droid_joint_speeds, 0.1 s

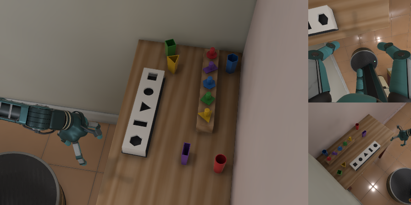R joints 37 9 100 35 -79 117, 451 -202 969, 13 -11 -99, -90 -42 -7, 105, tips 0 -64 153, 51 29 153, -51 29 153. Torso joints 842. Base. Camera 527 -922 2247, 12 55 -83, 98 -22 0

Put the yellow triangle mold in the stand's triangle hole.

[-0.36, 0.07, 0.00, 0.08, -0.16, -0.30, 0.41, 0.000, 0.020, 0.000, -0.035, -0.025, 0.000, 0.035, -0.025, 0.000, 0.000, 0.000, 0.000, 0.00]
